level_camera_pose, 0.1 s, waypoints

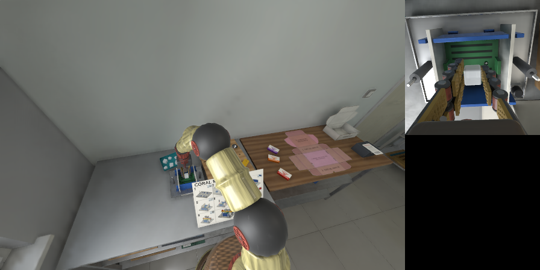R -112 878 519, 0 100 -1, 98 0 22, 27. Base. Camera 1834, 0 70 72, 100 0 0
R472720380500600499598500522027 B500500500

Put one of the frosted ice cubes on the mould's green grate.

R472728380500600500598500521022 B500501500
